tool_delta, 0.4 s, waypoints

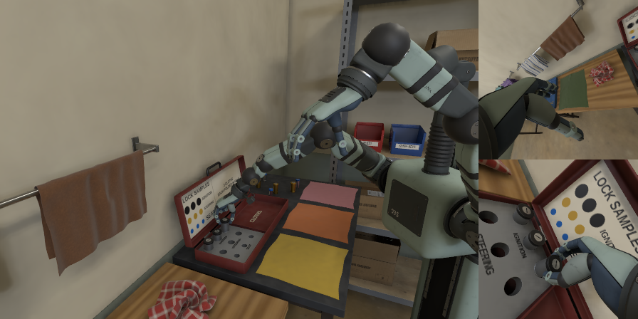R -65 546 947, -3 100 1, -100 -3 1, 26, tips 14 18 104, 20 57 105, 6 56 105, -8 36 47. L 139 145 487, 0 100 0, 99 0 16, 81, tips 13 10 103, 18 -89 104, 3 -89 105, -11 -90 102. Base. Camera 616, -1 30 95, 100 2 0

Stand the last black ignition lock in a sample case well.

R500500506500500500485t502515497i499492498m500493497r500500500 L500500500500500500500 B500500500
